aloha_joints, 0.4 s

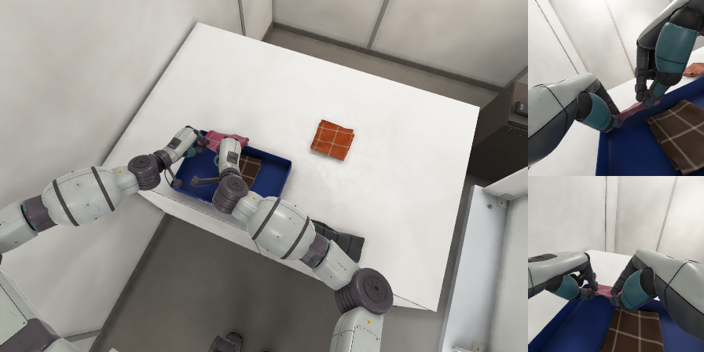R joints 92 3 -77 93 13 -64 93, 733 376 927, 20 54 -82, 95 8 29, 0, tips 18 45 153, 25 62 154, 9 56 79. L joints 98 84 -89 112 8 -23 91, 743 454 900, 48 -16 -86, -88 -5 -48, 0, tips 21 -48 155, 25 -66 155, 9 -56 79. Torso joints 408. Base. Camera 419 6 1847, 30 20 -93, 45 -89 -4
[1.704, 1.466, -1.553, 1.962, 0.134, -0.398, 1.587, 0.00, 0.021, -0.048, 0.155, 0.025, -0.066, 0.155, 0.009, -0.056, 0.079, 1.609, 0.052, -1.352, 1.624, 0.224, -1.109, 1.629, 0.00, 0.018, 0.045, 0.153, 0.025, 0.062, 0.154, 0.009, 0.056, 0.079, 0.408, 0.000, 0.000, 0.000]

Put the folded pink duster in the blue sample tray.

[1.740, 1.498, -1.561, 1.984, 0.285, -0.400, 1.469, 0.00, 0.023, -0.067, 0.148, 0.027, -0.049, 0.150, 0.009, -0.055, 0.079, 1.604, 0.054, -1.353, 1.635, 0.219, -1.117, 1.631, 0.00, 0.022, 0.055, 0.151, 0.026, 0.054, 0.151, 0.009, 0.055, 0.079, 0.408, 0.000, 0.000, 0.000]
